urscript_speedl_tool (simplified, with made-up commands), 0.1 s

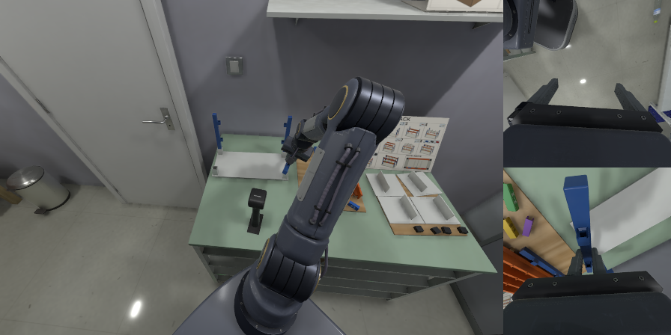R 166 614 595, -10 94 33, -88 -24 41, 16. L -396 489 -306, 0 100 0, -43 0 -91, 110. Base. Head -45 48. Camera 742, 0 75 67, 100 0 0

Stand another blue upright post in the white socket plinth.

right: speedl(in_tool([0.107, 0.079, -0.070, -0.08, 0.44, 0.57]), a=5)
right: rq_move(255)
left: speedl(in_tool([0.000, 0.000, 0.000, 0.00, 0.00, 0.00]), a=5)
left: rq_move(0)
set_base([0.000, 0.000, 0.00])
set_head([0.00, 0.00])
